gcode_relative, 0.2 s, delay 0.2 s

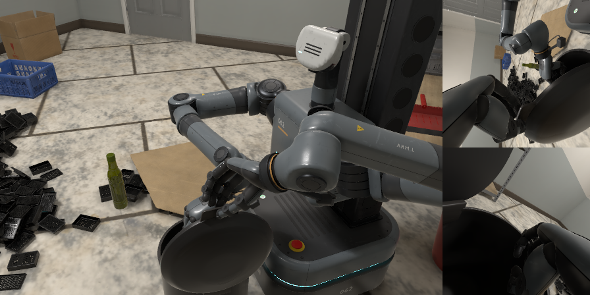R 438 72 350, 20 2 -98, 97 10 20, 5, tips 17 31 108, 25 62 109, 6 44 75, -13 40 66. L 436 253 617, 64 -7 -76, 5 100 -5, 10, tips 17 -33 123, 25 -60 124, 6 -60 124, -14 -60 121. Camera 602 722 1075, -28 -79 -55, -94 34 0

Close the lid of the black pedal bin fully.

T1 G91 G1 X3.9 Y-13.0 Z22.6 A0.0 B0.0 C-5.0 S5.4
T2 G91 G1 X0.1 Y-3.3 Z-0.5 A0.5 B0.1 C0.0 S9.8
